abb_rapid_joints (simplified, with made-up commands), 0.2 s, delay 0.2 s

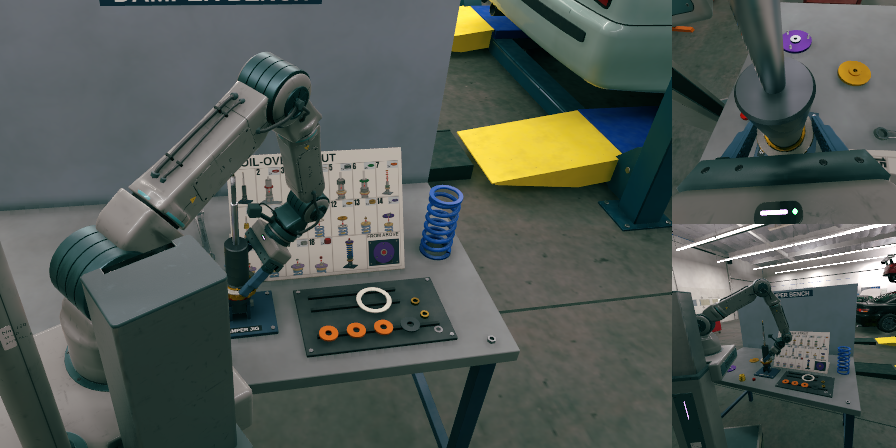R joints 80 57 8 104 15 61 16, 230 -312 120, 14 70 -70, 98 -19 0, 78. Torso joints 590. Base. Camera -647 177 1053, 60 -51 -62, -61 -79 6
MoveAbsJ [79.6,57.2,7.8,104.4,15.1,60.5,15.6], v10, fine, tool0;
g_MoveTo 78.3;
Set_torso [590.4];
Set_base [0.0,0.0,0.0];

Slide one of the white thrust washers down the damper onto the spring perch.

MoveAbsJ [79.6,57.2,7.8,104.3,15.0,60.7,15.7], v10, fine, tool0;
g_MoveTo 96.3;
Set_base [0.1,0.0,0.0];
